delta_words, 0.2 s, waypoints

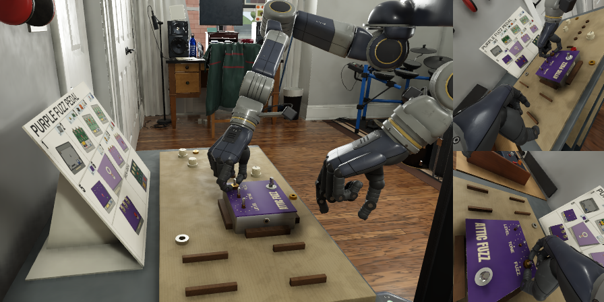R 19 350 718, 2 100 2, -60 3 -80, 9, tips 16 30 107, 18 65 109, 6 43 65, -10 41 57, -22 41 52. L 190 274 495, -2 100 1, 97 2 -25, 28, tips 15 -17 124, 15 -76 125, 6 -43 74, -10 -40 66, -21 -39 59. Base. Camera 405, 0 34 94, 100 -1 0

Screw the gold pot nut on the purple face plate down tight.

R right 1 down 1 near 1 cw 13 close 9t502506497i501491497m500500509r500500508l501498507 L right 0 tipaway 0 close 1t500499500m500500500r500500500l500500500 B499500500
